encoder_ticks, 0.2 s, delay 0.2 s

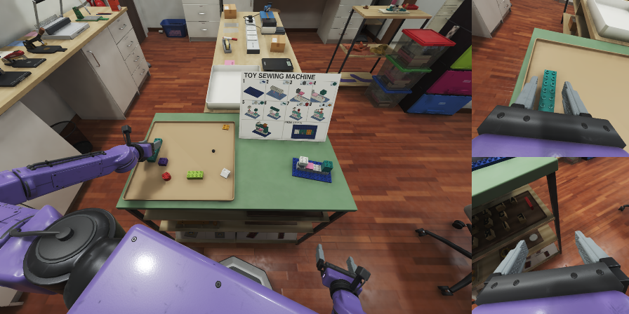R joints 130 135 -15 131 147 -43 -90, 336 -260 719, 82 0 -57, 0 -100 0, 94. L joints 78 108 67 115 -6 29 86, 442 574 836, 76 29 -58, 36 -93 0, 50. Torso joints 726. Base. Head 23 54. Camera 117 29 1433, 54 23 -81, 39 -92 0
3525,3583,1883,3533,3723,1554,1022,94,2931,3278,2811,3354,1982,2381,3029,50,726,0,0,2048,2310,2659

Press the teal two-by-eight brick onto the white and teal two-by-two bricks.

3525,3583,1883,3533,3723,1554,1023,94,2972,3244,2735,3322,1894,2391,3111,50,726,0,0,2048,2309,2659
